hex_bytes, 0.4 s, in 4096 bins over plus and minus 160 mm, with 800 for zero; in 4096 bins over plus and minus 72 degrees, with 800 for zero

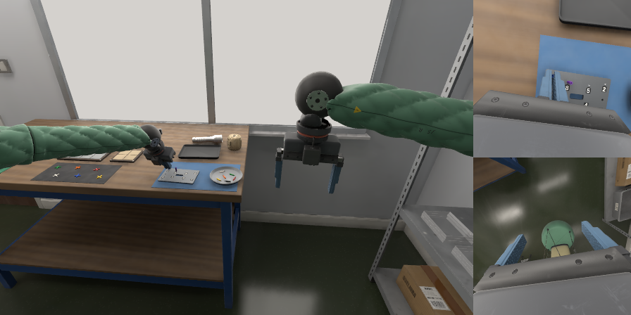R 159 321 464, 0 100 0, 98 0 -19, 110. L -299 523 896, 10 87 48, 98 0 -20, 4. Camera 551, 0 47 88, 100 0 0

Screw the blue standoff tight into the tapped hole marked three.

8058008028008008000008017F2806671802AC6FF6
